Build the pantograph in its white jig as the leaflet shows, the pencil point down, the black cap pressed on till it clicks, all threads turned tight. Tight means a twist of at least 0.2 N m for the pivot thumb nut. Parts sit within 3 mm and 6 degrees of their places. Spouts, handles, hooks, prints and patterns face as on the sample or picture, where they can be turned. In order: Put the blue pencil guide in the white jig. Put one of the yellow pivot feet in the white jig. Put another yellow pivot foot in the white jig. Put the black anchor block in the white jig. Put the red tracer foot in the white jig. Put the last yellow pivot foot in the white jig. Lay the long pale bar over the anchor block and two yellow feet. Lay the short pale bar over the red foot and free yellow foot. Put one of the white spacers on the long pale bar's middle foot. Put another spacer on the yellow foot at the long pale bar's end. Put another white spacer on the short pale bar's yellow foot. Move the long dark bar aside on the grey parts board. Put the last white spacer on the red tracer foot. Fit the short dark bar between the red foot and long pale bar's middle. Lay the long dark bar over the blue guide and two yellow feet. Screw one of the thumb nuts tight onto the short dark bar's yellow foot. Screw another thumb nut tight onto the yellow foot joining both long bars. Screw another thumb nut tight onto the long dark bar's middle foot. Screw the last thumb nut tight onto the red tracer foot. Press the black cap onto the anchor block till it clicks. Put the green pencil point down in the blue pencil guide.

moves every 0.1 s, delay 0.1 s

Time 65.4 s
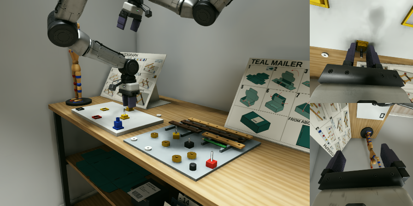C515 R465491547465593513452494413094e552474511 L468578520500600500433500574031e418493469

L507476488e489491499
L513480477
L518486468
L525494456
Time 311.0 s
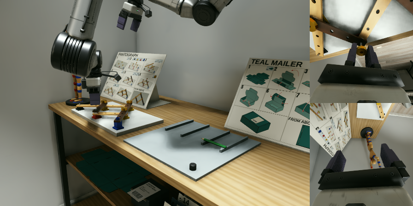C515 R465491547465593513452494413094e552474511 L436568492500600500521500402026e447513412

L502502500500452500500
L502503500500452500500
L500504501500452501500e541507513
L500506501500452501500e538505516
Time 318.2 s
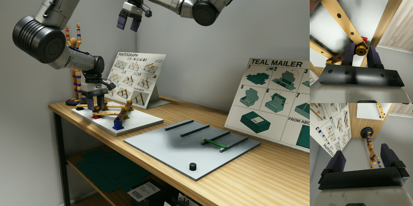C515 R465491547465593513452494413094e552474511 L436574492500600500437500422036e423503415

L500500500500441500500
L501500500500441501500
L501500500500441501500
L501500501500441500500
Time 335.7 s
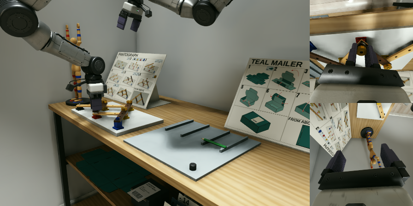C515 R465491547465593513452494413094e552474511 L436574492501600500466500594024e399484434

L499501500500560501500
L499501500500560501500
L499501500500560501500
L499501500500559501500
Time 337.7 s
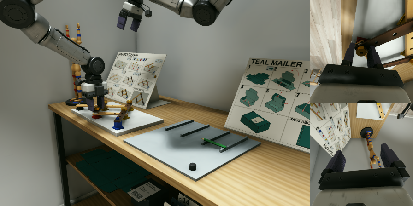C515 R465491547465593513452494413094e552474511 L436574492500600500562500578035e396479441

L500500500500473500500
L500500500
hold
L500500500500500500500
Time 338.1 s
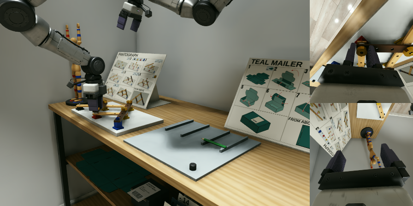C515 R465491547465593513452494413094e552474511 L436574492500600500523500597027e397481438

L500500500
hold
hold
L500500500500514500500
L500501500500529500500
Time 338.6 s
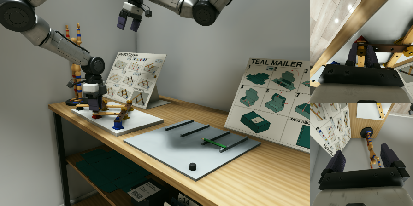C515 R465491547465593513452494413094e552474511 L436574492500600500523500597024e397481438

L500501500500542500500
L500501500500551500500
L500501500500555500500
L500501500500554500500
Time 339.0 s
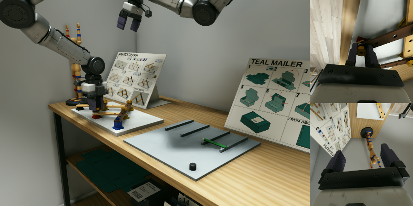C515 R465491547465593513452494413094e552474511 L436574492500600500572500569024e395478443

L500501500500546500500
L500501499500536500500
L500501499500521500500
hold
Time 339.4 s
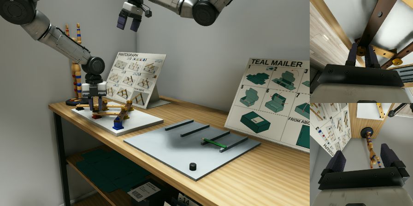C515 R465491547465593513452494413094e552474511 L436574493500600500600500509024e394475447

hold
L499501499500502500512
hold
hold
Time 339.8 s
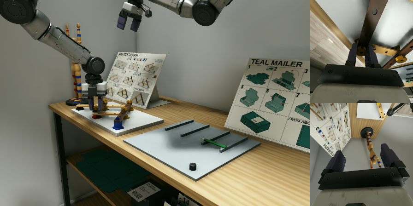C515 R465491547465593513452494413094e552474511 L436574492500600500600500503024e394475447

hold
hold
L501500500500500500500
L501500501
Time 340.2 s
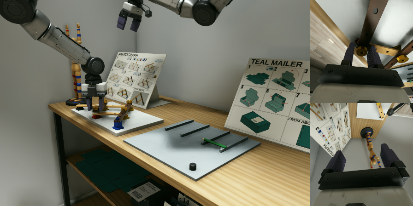C515 R465491547465593513452494413094e552474511 L436575492500600500600500502036e394475447

hold
hold
hold
L500497500
L500493499
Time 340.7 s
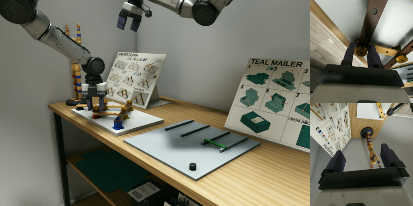C515 R465491547465593513452494413094e552474511 L436574492500600500600500502036e394475447

L501487498
L504483496
L510482489500499500500
L516484480500499500492
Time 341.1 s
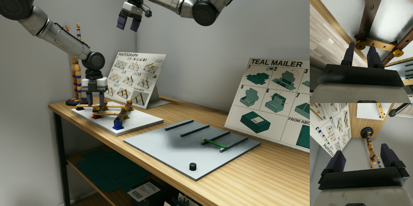C515 R465491547465593513452494413094e552474511 L437568491500600500600500502036e392472446

L525490469500498500500
L532496460
L538500454500498500500
L541503451500497500500
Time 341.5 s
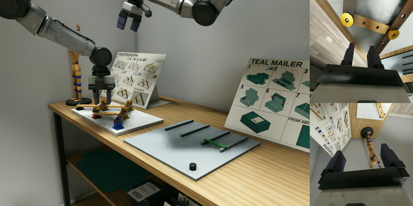C515 R465491547465593513452494413094e552474511 L449565477500600500600500504034e391472442

L542504449500497500500
L542504449499498500500
L542504449499498500500
L542504450500497500500
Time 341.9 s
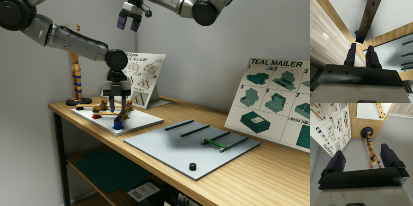C515 R465491547465593513452494413094e552474511 L468566456499600500600501508028e398482435

L542504450500497499500e526527470
L541504449500497499500
L541504449500497500500
L541504450
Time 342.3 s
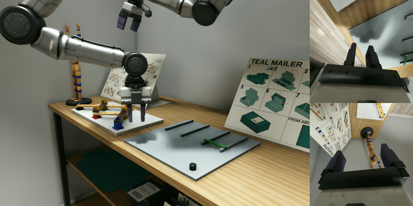C515 R465491547465593513452494413094e552474511 L487568435500600500599500513028e409494423

L542504450500498500500
L541504449500497500500
L541504449500497500500
L540504451500497500500
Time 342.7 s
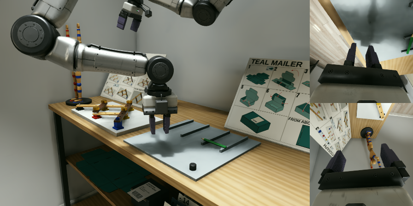C515 R465491547465593513452494413094e552474511 L505570413500600500599500517028e424502410

L538505455
L532507460499498500500
L524508470
L517508479
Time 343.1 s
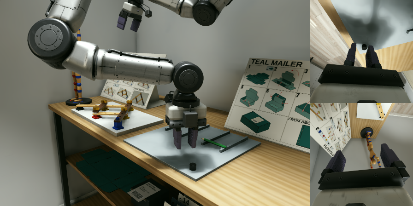C515 R465491547465593513452494413094e552474511 L521572395500600500598501520028e441506398

L509507488
L504505495
L501503500500499500500
L500501501
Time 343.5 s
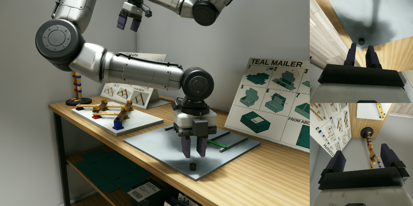C515 R465491547465593513452494413094e552474511 L525575391500600500598500520028e447507396

hold
hold
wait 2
L500503500
L500508500
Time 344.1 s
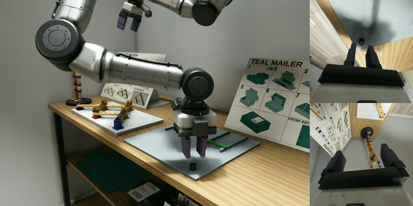C515 R465491547465593513452494413094e552474511 L525575391500600500598500521028e447507396

L500513500
L501517500500501499500
L500517500
L500515500500500500500
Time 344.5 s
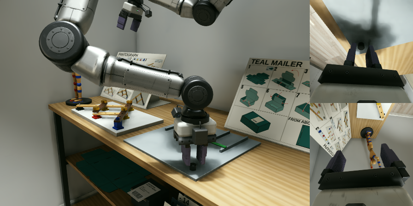C515 R465491547465593513452494413094e552474511 L525581391500600500598500520028e448508397

L500509499
L500504499
L500502500
L500501500
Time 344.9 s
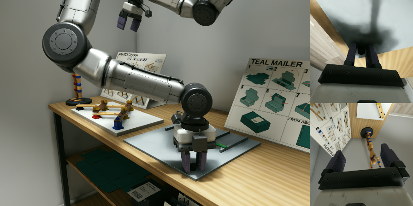C515 R465491547465593513452494413094e552474511 L525585391500600500598500520028e449509397

hold
L500499500500500500472
hold
L500500500
hold
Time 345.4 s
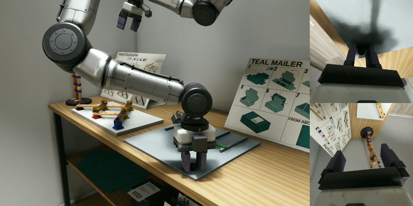C515 R465491547465593513452494413094e552474511 L525585391500600500598500520028e449509397

hold
hold
hold
hold
L500497500
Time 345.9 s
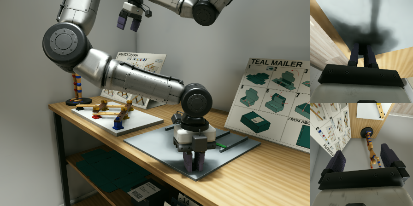C515 R465491547465593513452494413094e552474511 L525585391500600500598500520018e449509397

L500493500
L499486500
L498481502
L492478508500499500500
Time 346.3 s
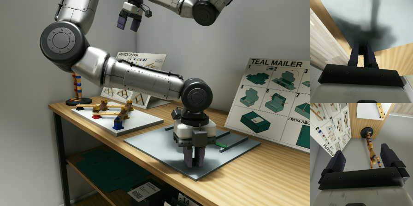C515 R465491547465593513452494413094e552474511 L525580391500600500598500520018e448508397

L486478517500497500500
L477482528500495500500
L471488536500494500500
L464494544501493501500
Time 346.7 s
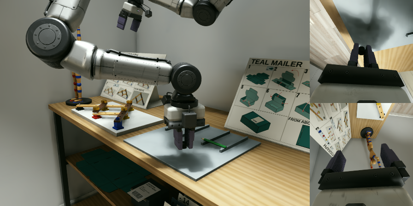C515 R465491547465593513452494413094e552474511 L518572400501600499597500525018e440506398

L459498549501492501500
L458499551500492500500
L457499552500492500500
L458499552500491500500
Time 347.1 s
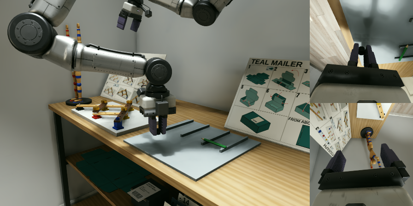C515 R465491547465593513452494413094e552474511 L500571420500600500593500536018e424501407

L458499551500491500500
L458499551500492500500
L458499552500492500500
L458499552501492500500
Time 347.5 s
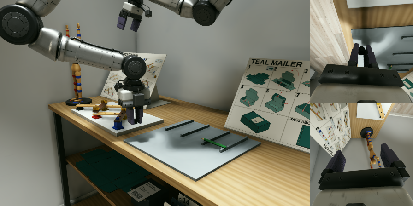C515 R465491547465593513452494413094e552474511 L481570441500600500588500548018e410494418

L457499551501491500500
L457498550500491500500
L458498551500492501500
L458499552500492501500
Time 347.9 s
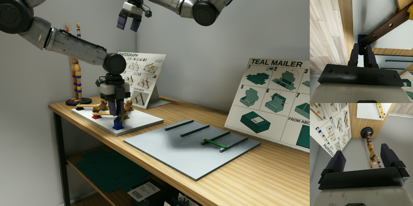C515 R465491547465593513452494413094e552474511 L461569463500600500581500559018e399484428

L458499551500492500500
L458498551500491500500
L457498551500491500500
L458499551500492500500
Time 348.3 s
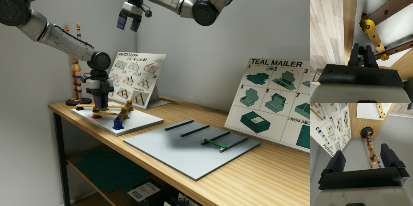C515 R464491547465593513452494413094e552474511 L442569485500600500572500569018e394477437

L458499551500492500500
L458498551500491500500
L458499550500492501500
L462501546501493501500
